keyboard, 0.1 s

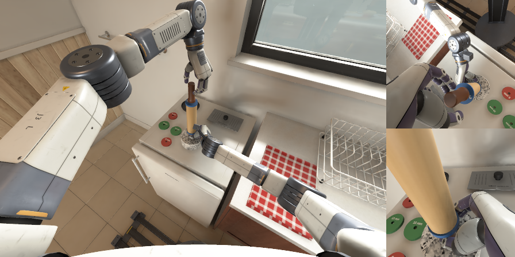R -3 642 516, -64 67 38, 51 0 86, 21, tips 15 27 125, 24 62 126, 6 63 125, -10 43 56, -22 42 51. L -6 345 517, -30 91 28, -66 -41 63, 41, tips 15 -19 125, 23 -75 125, 6 -75 126, -10 -40 62, -22 -40 58. Base. Head 0 49. Camera 715, 0 76 65, 100 0 0

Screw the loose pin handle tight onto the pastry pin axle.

R> x15 L> q12 x1 ring 0 0 1 little 0 0 1
